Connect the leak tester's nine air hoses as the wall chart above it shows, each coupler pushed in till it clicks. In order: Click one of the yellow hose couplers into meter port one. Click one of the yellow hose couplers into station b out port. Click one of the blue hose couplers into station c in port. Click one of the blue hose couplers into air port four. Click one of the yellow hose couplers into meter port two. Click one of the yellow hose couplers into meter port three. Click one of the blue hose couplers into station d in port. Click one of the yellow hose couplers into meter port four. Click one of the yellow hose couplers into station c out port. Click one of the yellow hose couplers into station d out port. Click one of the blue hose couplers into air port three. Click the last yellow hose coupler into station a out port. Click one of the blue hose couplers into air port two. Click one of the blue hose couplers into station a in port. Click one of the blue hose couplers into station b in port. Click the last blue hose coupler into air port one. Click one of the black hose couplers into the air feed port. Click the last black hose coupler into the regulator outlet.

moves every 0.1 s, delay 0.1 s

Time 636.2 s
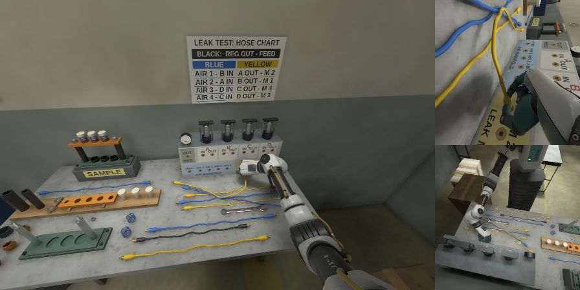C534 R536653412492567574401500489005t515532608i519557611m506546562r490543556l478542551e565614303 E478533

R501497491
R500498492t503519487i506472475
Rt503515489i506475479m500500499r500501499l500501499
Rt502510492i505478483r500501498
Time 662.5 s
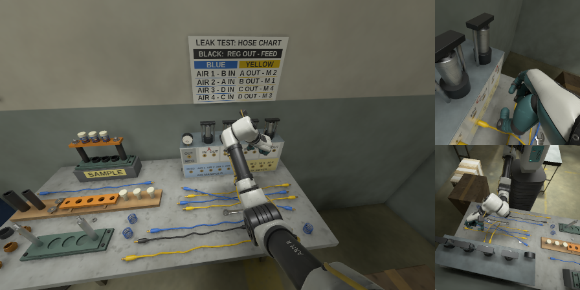C534 R547611403494591541599500514019t517523606i517570607m507544574r490540566l479540559e532609312 E478533

R510510479492488491500
R515510472489483488500
R518508466487481486500
R520505465487480485500
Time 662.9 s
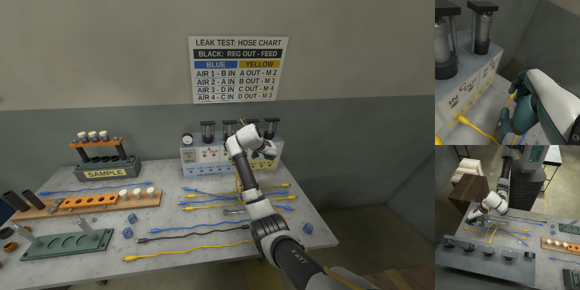C534 R552615394500596529594490533019t517523606i517570607m507544574r490540566l479540559e538615307 E478533

R519505464487479484500
R519507464486479484500
R518512466486479484500
R517518469485479484500
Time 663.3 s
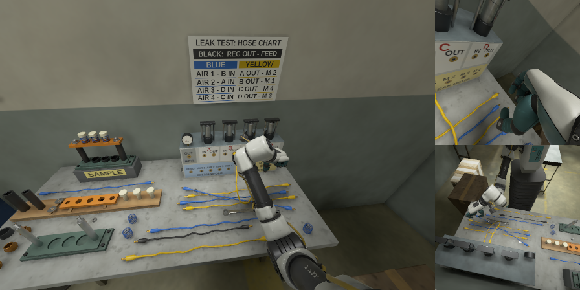C534 R561618380516598513577480561019t517523606i517570607m507544574r490540566l479540559e549623297 E478533

R515524472484480485500
R512528476484480486500
R510532480483480487500
R507533485484480487500
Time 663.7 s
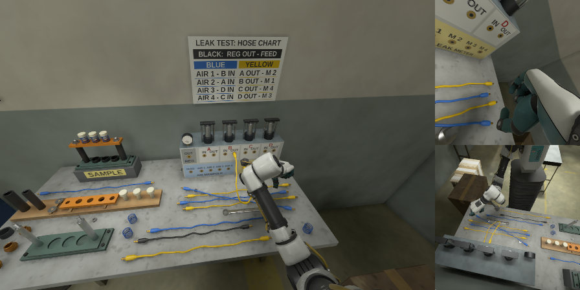C534 R568629369534594499551482584019t517523606i517570607m507544574r490540566l479540559e560628286 E478533

R506537487484481488500
R505538488485483490500
R504533491488487493500
R502522494493492495500
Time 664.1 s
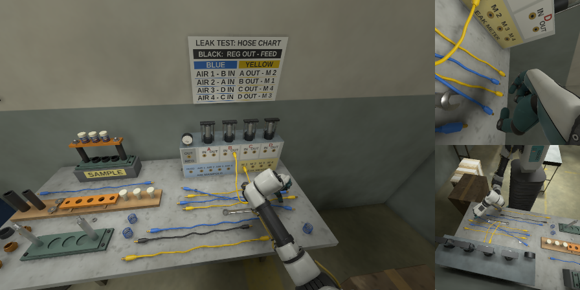C534 R571644364550586490526496596019t517523606i517570607m507544574r490540566l479540559e564631276 E478533

R501511496496496498500
hold
hold
hold
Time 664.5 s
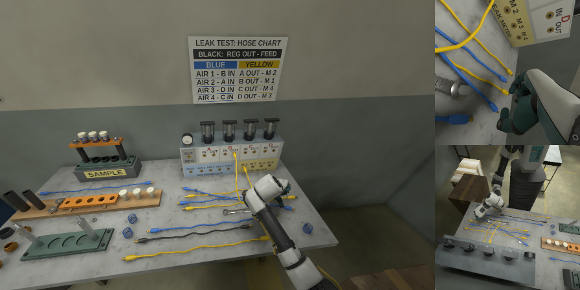C534 R572648363553584488521500598019t517523606i517570607m507544574r490540566l479540559e565632273 E478533

hold
hold
R498499500
hold
hold
R499498500
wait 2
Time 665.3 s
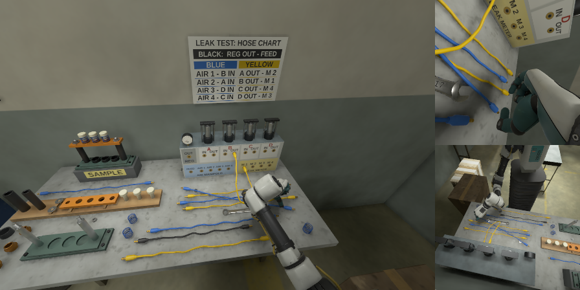C534 R572649363553584488521500598019t517523606i517570607m507544574r490540566l479540559e564632273 E478533

R504504498499500495500
R510511497498500491500
R515520496497500486500
R518523497497501484500
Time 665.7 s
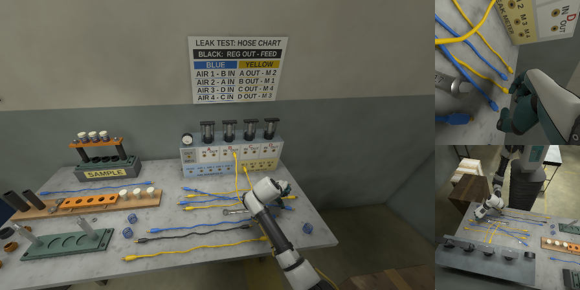C534 R575652362559579487521500598019t517523606i517570607m507544574r490540566l479540559e563633272 E478533

R518525496497501486500
R515522497498500490500
R509518497
R504512498500500498500
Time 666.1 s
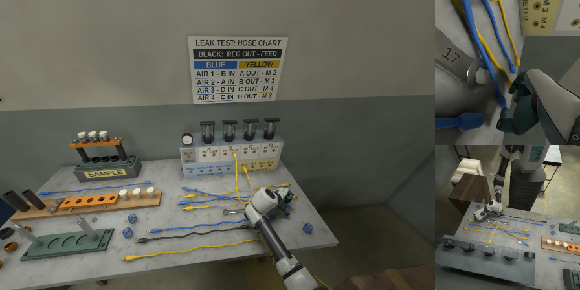C534 R582661361572567484522500598019t517523606i517570607m507544574r490540566l479540559e562634269 E478533

R501506499
hold
hold
Rt501505500i501495500
hold
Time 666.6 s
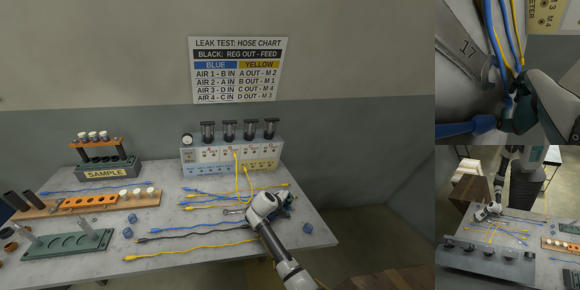C534 R583664361573567484522500598019t517523606i517570607m507544574r490540566l479540559e562634269 E478533

Ri500495500
Ri500496500
Rt500502500i500496500
Rt500502500i500496500
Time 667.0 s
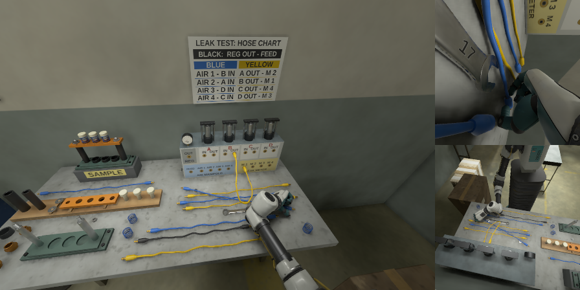C534 R583664361573567484522500598011t517528606i518564607m507544574r490540566l479540559e562634269 E478533

Rt501503500i501496500
Rt501504500i501495500
R499499499
Rt500499500i499500500
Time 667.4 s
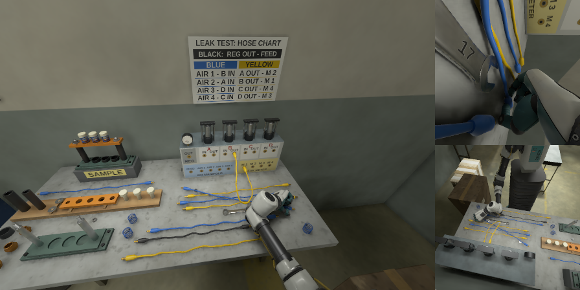C534 R583664361573567484522500598006t517531606i518560608m507544574r490540566l479540559e562634269 E478533

Rt501509496i501491495m500500499r500500499l500500499
Rt503519489i504483488m500500497r500500497l500500497
Rt503520489i504482488
Rm500500497r500500497l501500498
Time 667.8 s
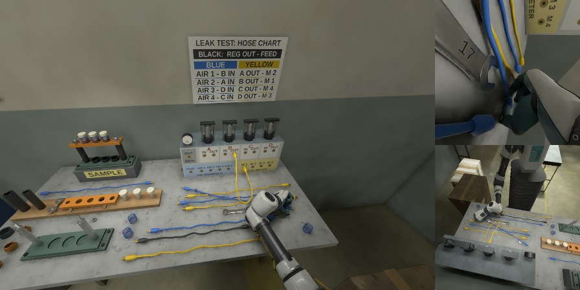C534 R583664361573567484522500598004t517532606i518559607m507544573r490540565l479540558e562634269 E478533

Rt503522487i505479485m500500497r500500497l501501498
Rt503524485i505477483m500500497l501501498
Rt503524484m500500497r500500497l500500498
Rm500500497l500500498
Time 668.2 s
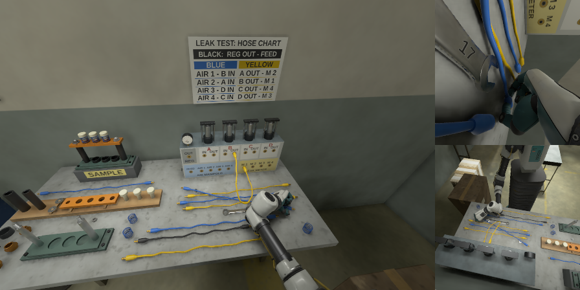C534 R583664361573567484522500598004t518533606i518559608m507544569r490540561l479540555e562634269 E478533

R499498500i505477482m500500497r500501497l500500498
R499495500
R499488500500499500500t503522485i505478483m500501497r500501498l500501498
R498479501499497501500t502518489i504481487r500501498
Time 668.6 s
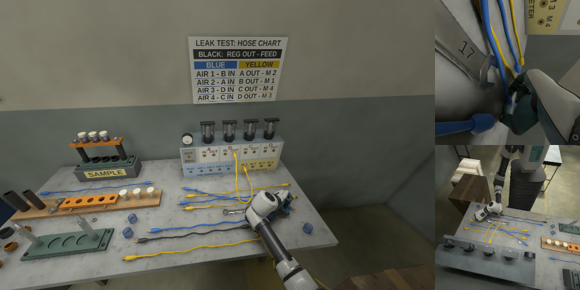C534 R583663361572567484522500598003t518534606i519560608m507544565r490541558l479540553e562634269 E478533

R496473502497492502500t501514491i503485490m500500497r500501497l500501498
R494468504494485504500t500510494i503488493m500501498
R492466505492478505500m500501499r499501499l500501499
R490465506492474506500r499502500
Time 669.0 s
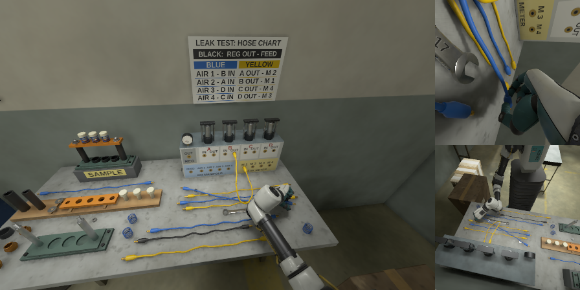C534 R581654362572569489511505599004t519533606i519559608m507545562r490542555l478542550e566633269 E478533

R489465507492473506500t501512493i500486491m500500501l500500501
R488463508493472506500t502515492i500484490
R488464508493472505500t503517490i502482487
R487464507493472504500t502520487i505480485
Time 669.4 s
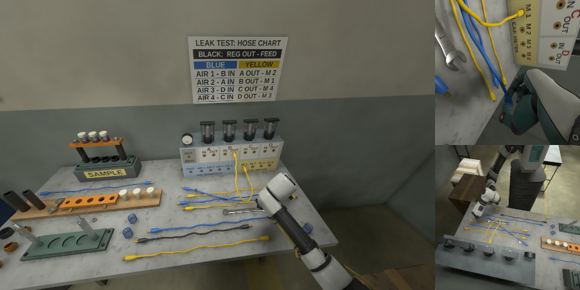C534 R577641366567574507473515595004t518533606i518559608m507545562r489544555l478542551e583624272 E478533

R486465508493473503500t502524484i506477483
R482467511493472502500
R478471514495471502500t502526483i506475482
R474475517498471503500t501526483
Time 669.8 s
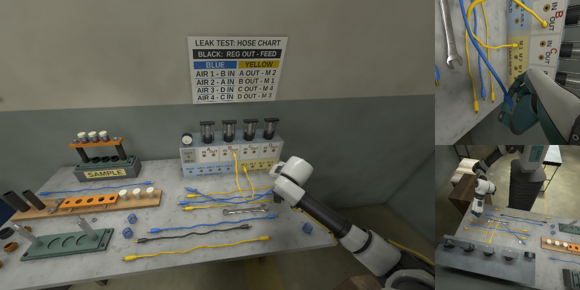C534 R571628370559577525439522576004t520533606i518559607m507545562r489544555l478542551e603601278 E478533

R472478519500471505500
R471480521502471506500
R471481522505471507500
R472484521507472508500
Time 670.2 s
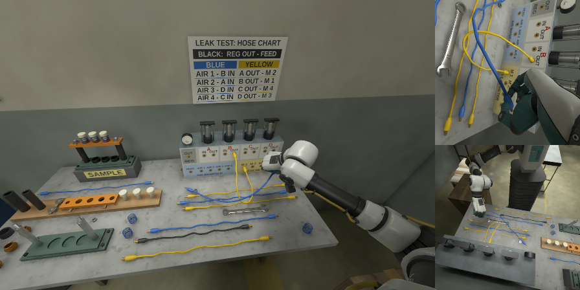C534 R560619377541580544413520544003t520534607i518559608m507545562r489544555l478542551e607589284 E478533

R474487520509473509500
R474489519512475510500
R474491519513477510500
R476494520514480509500
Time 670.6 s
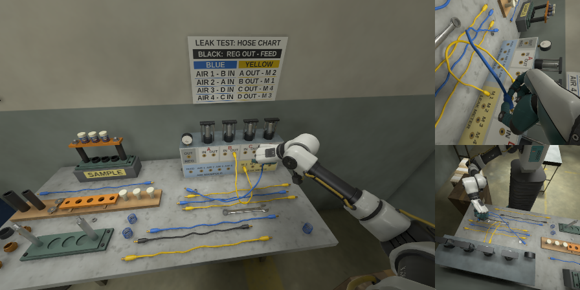C534 R548614386511576564401506510003t520534607i518559608m507545562r489544555l478542551e605591287 E478533

R479501523512484508500
R486513525509490505500
R490523526505494502500t500523484i505477483
R493528524t499519488i504480487m500500499r500500499l500500499
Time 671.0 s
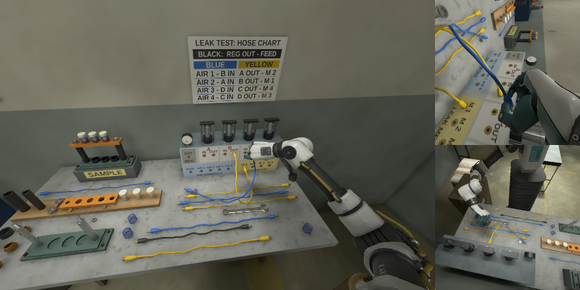C534 R540614396487565575401495487003t520534607i518559608m507545562r489544555l478542551e595601292 E478533

R495526520t498515491i503484490
R497520517500500500500t499517490i503482488
R498512514t501519488i503480486m500500501l501500500
R498505510t503516491i503482488
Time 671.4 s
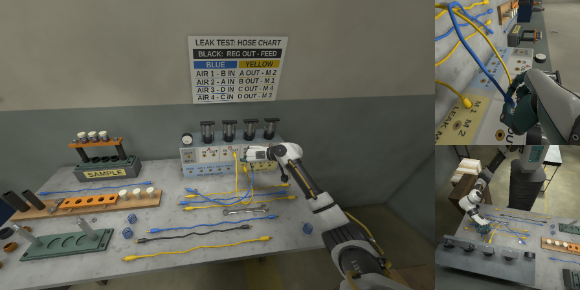C534 R538625405485564576401495485003t516534606i520559608m507545561r490543555l477542550e582609297 E478533

R498501505t503512494i502485490
R499499501t503510495i502486492
Rr500500501
Rt503511495l500500501
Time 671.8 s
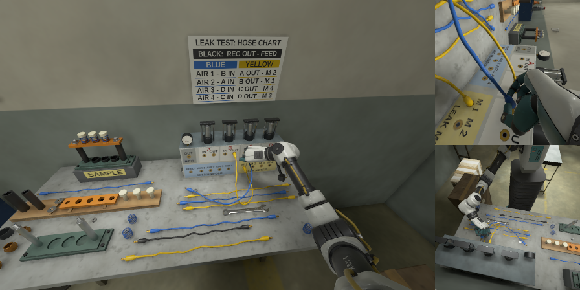C534 R537627408485564576401495485003t515534606i518559608m507545562r490543555l478542550e578609300 E478533

hold
hold
hold
hold
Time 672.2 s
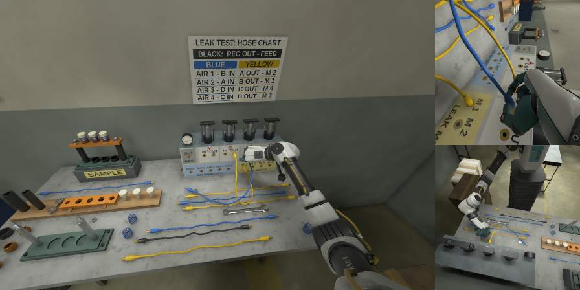C534 R537627408485564576401495485003t516534606i519558608m507545562r490543556l477542551e578609300 E478533

R500498498
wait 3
R500500500
R500502503
R500504505
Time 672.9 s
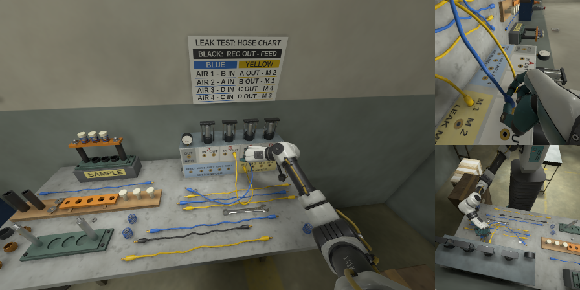C534 R538628408485564576401495485003t516534606i519558608m507545562r490543556l477542551e578609300 E478533

R500503506
R499502506t504511495i502486491
R499499506
R499498503
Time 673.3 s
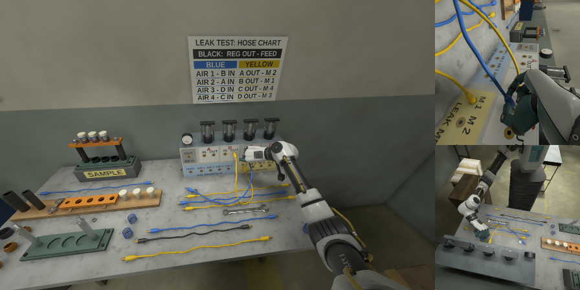C534 R538630411485564576401495485003t516534606i519559608m507545562r490543556l477542551e575609302 E478533

R500496501500501500500t502513494
R499493502500503500500t502515492i504483489
R498491502500506500500t502518491i504481487
R498490502500506500500t502520489i505479485
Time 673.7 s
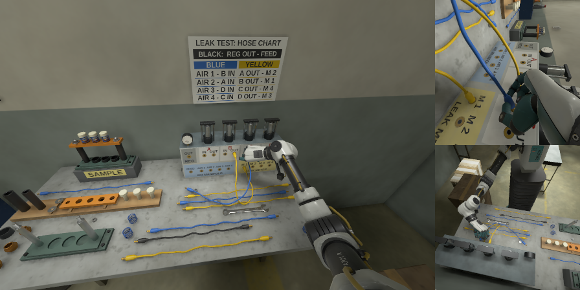C534 R538629412486564575401494486003t518534606i518558608m507545562r490543556l477542551e574609303 E478533

R498490502500506500500t502523487i505478483
R498492502t502525485i505476481
hold
hold
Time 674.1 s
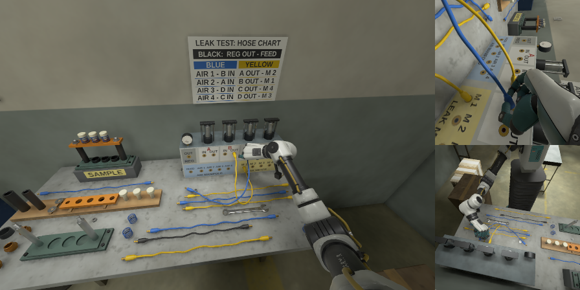C534 R537627412491564576400494493003t519534605i519558607m507545562r490543556l477542551e574610302 E478533

R499498498i505476481
R499498495
R500498492
R500498491t502521488i505478484r500500499
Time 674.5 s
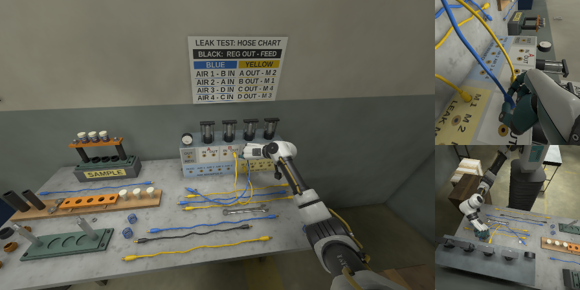C534 R537627411492564576400494494003t518534606i519558608m507545562r490543556l477542551e574610301 E478533

R500498492t501517491i503482487m500500498r500501498l500500499
Rt501512495i503485491
Rt500510496i502487492m500500499r500500499
Rm500500501r500500501l501500500
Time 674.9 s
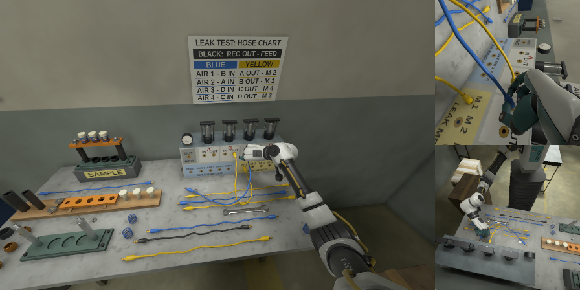C534 R537627409492564576400494494003t518534606i519558608m507545561r490544554l477542550e577611299 E478533

hold
Rt503511495r500500501l501500501
hold
hold
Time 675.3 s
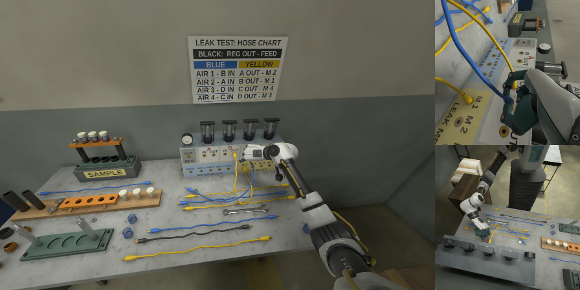C534 R538627409492564576400494494002t516534606i526556607m507545562r490544555l478542550e577611299 E478533

hold
Rt505511495i495488492m500500501
hold
R500499500
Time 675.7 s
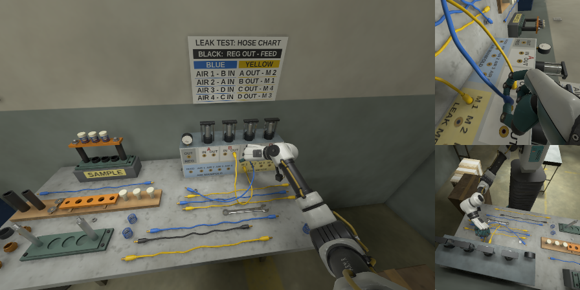C534 R538627409492564576400494494003t516534606i524557608m507545562r490544556l478542551e577611299 E478533

R501500504
R502501507i502488492
R503501508
R502501508
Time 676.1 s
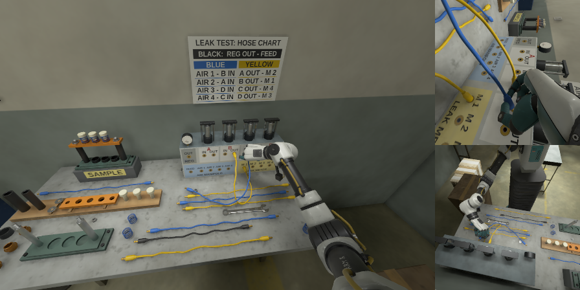C534 R538627411491564576400494494004t520533607i518558608m507545563r490544556l478542551e575610301 E478533

R500499507
R498498506501501499500t500515493i503486492
R498497505502503499500t499518491i503484491
R498496504503506500500t500520489i504482489
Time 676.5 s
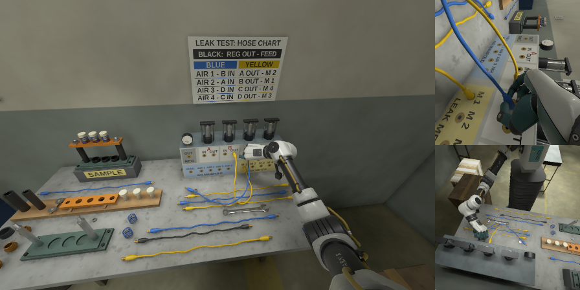C534 R539628414492564576400495494004t522533606i519557606m507545563r490544556l478542551e573610303 E478533

R497495502505509500500t500523486i505481487
R496495501506511499500t500525484i505479485
R495495501507512499500i505478484
R495495501507512499500t500525484
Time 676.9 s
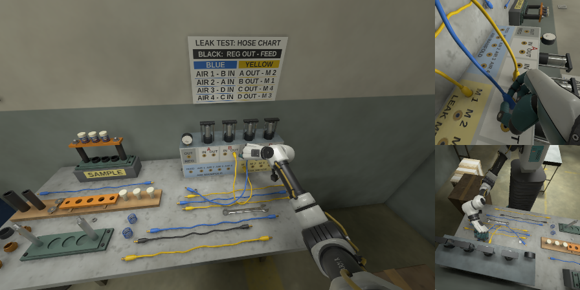C534 R538628415501560580400495504003t522534606i519557606m507545563r490544556l478542551e572614300 E478533

R495495501507512500500
R496495500505509500500
hold
hold
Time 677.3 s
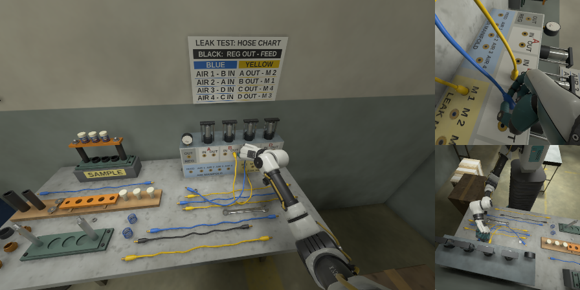C534 R538626415514553584402495519002t522534606i519557606m507545563r490544556l478542551e568619296 E478533

hold
hold
hold
hold
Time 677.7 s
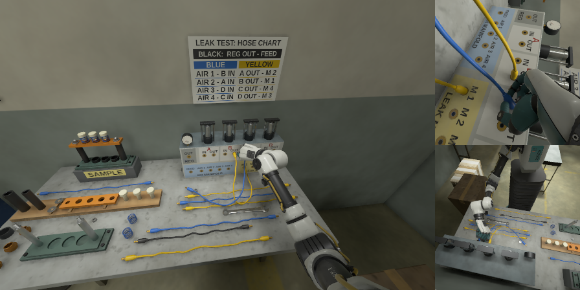C534 R538626415514552584402495520002t522534606i519557606m507545563r490544556l478542551e567619295 E478533

R499498496
R500498493
R500498491t499523485i505479485
R500498491t499520488i504482488m500500499r500500499l500500499
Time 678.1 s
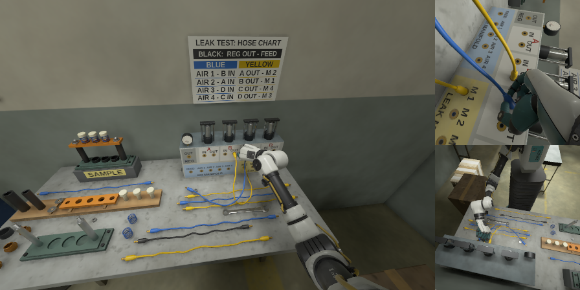C534 R538626414514552584402495520002t521534606i519557607m507545563r490544556l478542551e568620294 E478533

R500498493t498515492i503485492m500501498r500501498
Rt498511494i502488494m500500498
Rm500499500r499500500
R499499499t501512494m500499501r500499501l501500501
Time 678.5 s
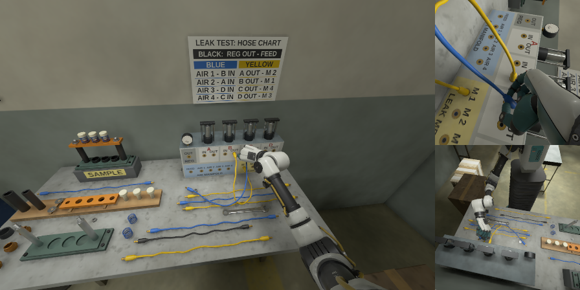C534 R538626412514552584402495520003t517534606i519558608m507546561r490544554l478542550e570620293 E478533

hold
hold
R499499499498499500500
R499500498495497500500
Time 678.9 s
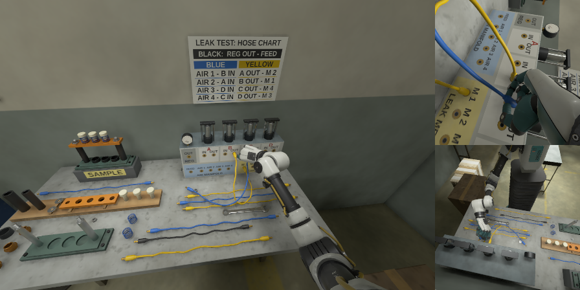C534 R538626412514552584402495520003t516534606i520558608m507545562r490543556l478542550e570620293 E478533

R500500498492495501500
R500501498490494501500
R500502498488493502500t502513493i501487492m500500501
R499502498488492502500t503512494i501488493
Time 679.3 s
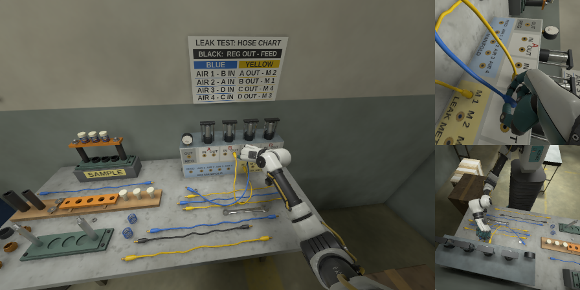C534 R538628411509561579401496515003t516534606i520558608m507545562r490543556l478542550e571617296 E478533

R499501498488492501500t503513493i501487492
R499502498488492501500
R499501498490494501500
R499500498493495501500t502512494i500488493
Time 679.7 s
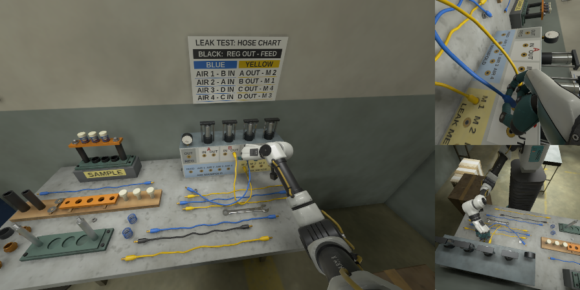C534 R537630411500573568400496505003t517534606i521558608m507545563r490543556l478542550e570612302 E478533

R499499498
R500498499498499500500
hold
hold
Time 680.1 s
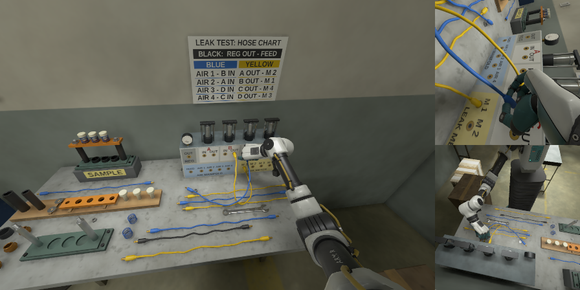C534 R537631410496577563400495501003t518533606i519558608m507545563r490543556l478542550e569610305 E478533

hold
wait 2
R497498500
R495499502
R495499505
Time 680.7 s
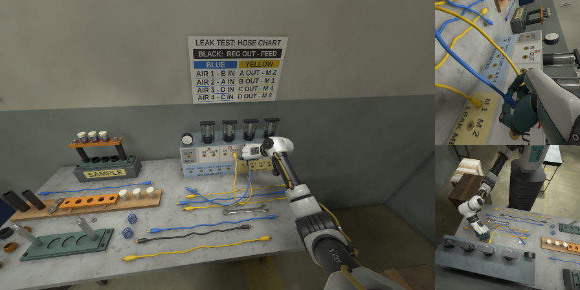C534 R537631411497578563400495501003t518533606i519558608m507545563r490543556l478542550e568610305 E478533

R497498506
R498498504
R499497502
R499495502501498500500t501515492i502486492
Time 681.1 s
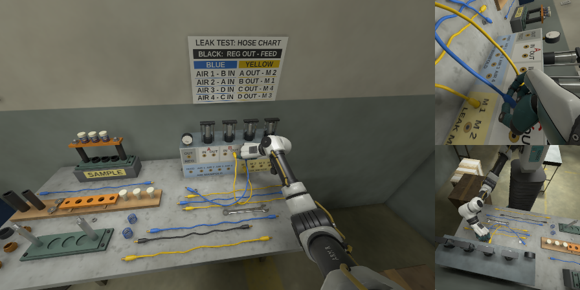C534 R536631413497578563400495501003t519533606i519557608m507545563r490543556l478542550e565609307 E478533

R500492502501496500500t501518490i503484490
R501490502501495500500t501519489i503483489
R501491500501495500500t500514492i502489493
Rt501516490i503487491
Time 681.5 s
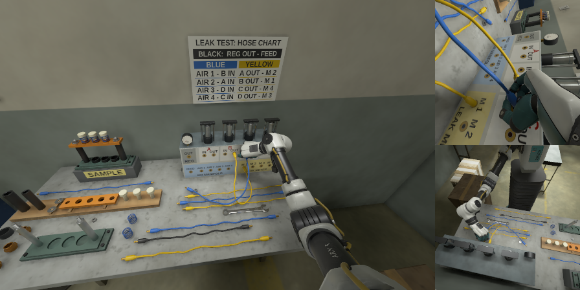C534 R536629414494577563400495496000t520539604i520550605m507546561r490543556l478542550e565607309 E478533

Rt502521486i504483487
Ri504482487
Rt501518489i503485490m500500501
Rt501520486i504483487
